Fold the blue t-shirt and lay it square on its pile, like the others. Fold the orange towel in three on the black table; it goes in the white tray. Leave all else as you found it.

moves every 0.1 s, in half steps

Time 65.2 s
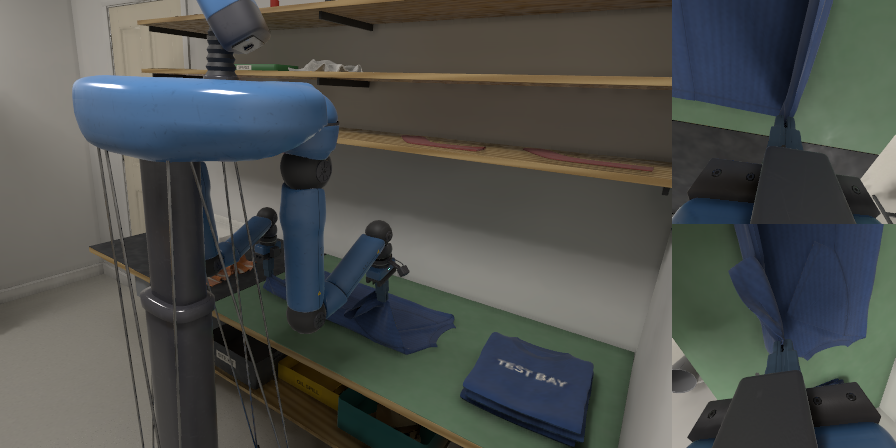C518 R540658554514597518559477577003e483638490 L440678635502600502439503421003e402637564

R532492539 L511496515
R530496539 L511498515
R529498538 L513498514
R528500536498500501500 L513500514
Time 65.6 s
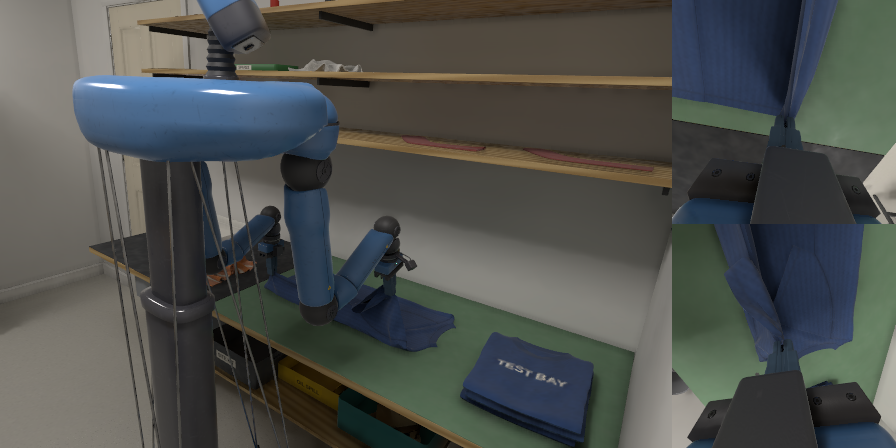C518 R546657562514597518559477577003e490637498 L442678638502600502439503421003e404636568

R528504536494500502500 L511500515
R528504536495500504500 L511500515
R528504536497500503500 L511500515
R528506536497500503500 L511500515
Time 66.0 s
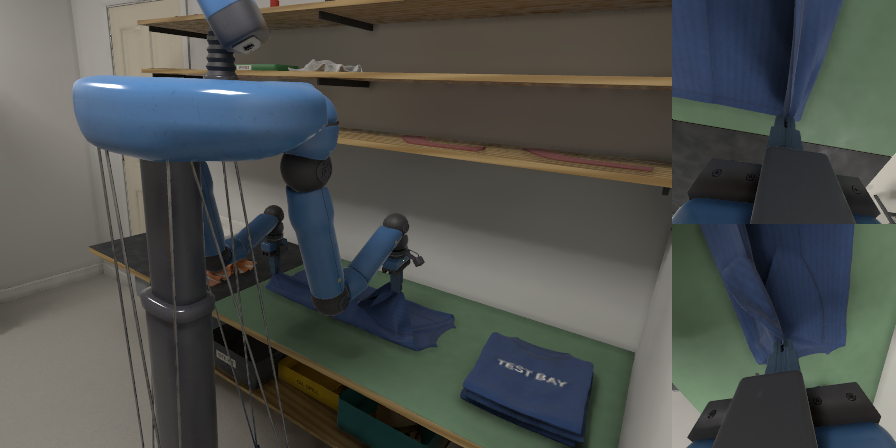C518 R553659571511598514560482578003e498634506 L445678642502600502439503421003e406635571

R528510536494500502500 L511502515
R528512536494500502500 L511504515498500501500
R526516535497500503500 L511506515
R525520533497500503500 L510508513
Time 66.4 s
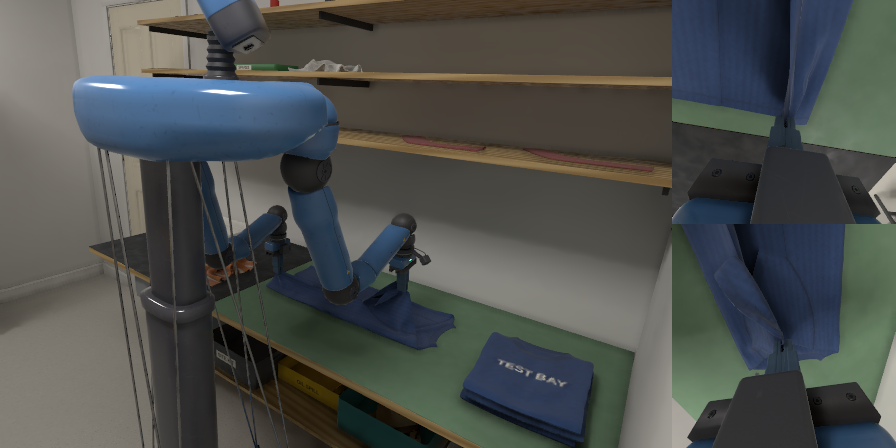C518 R559662579508599511560487579003e504630514 L448679645502600501439502421003e408634575

R524522531495500504500 L510508513
R523524529495500504500 L509508511
R523528529496500502500 L509510511
R523530527496500502500 L509512511501500502500
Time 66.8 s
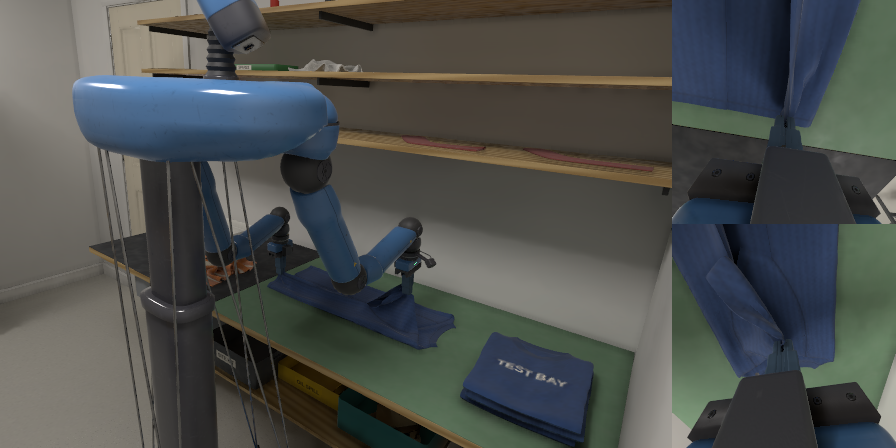C518 R564668586506600507561491579003e510626521 L450682648501600501439502421003e410633578

R520532526496500502500 L508512509
R518534523497500503500 L508514508498500501500
R514534518497500503500 L505514507
R510534513 L504512505
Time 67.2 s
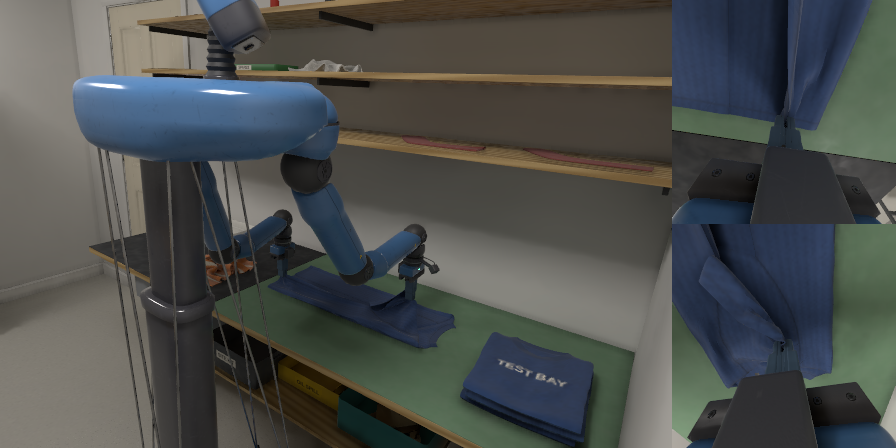C518 R568676591503600504561495579003e514622527 L451685649501600500439500421003e411632580

R507532510498500501500 L504512505
R505532507496500502500 L503512503
R505530507496500502500 L501512502
R504530505497500503500 L501512502
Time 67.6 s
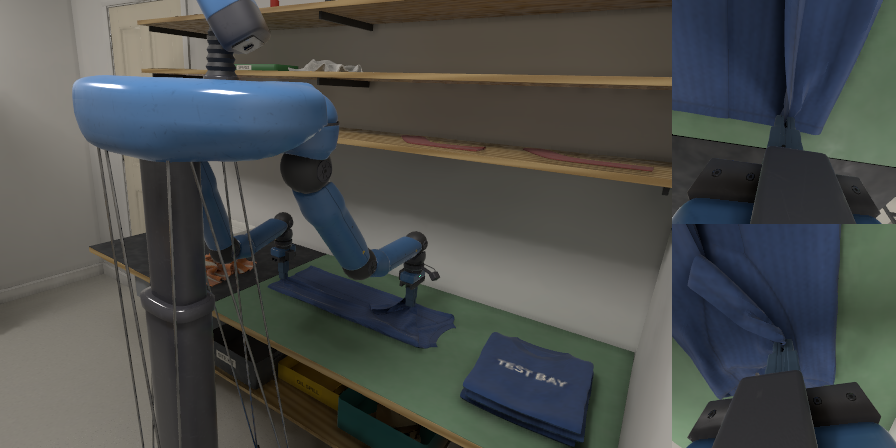C518 R569684592502600501561498579003e517619530 L452688650501600500439501421003e412632581

R503528503 L501512502498500501500
R503526501498500501500 L500510500
R500516500 L500504500
hold
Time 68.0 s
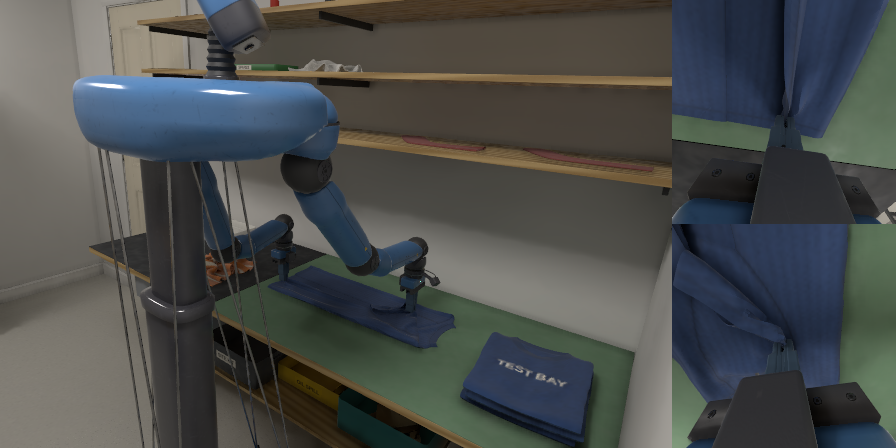C518 R570688593501600500561499579003e519617532 L452690650500600499439500421003e412632581

hold
R500498500
L500500500
R500500500500500500510 L500500500500500500510
R501500502500500500506 L501500502500500500506
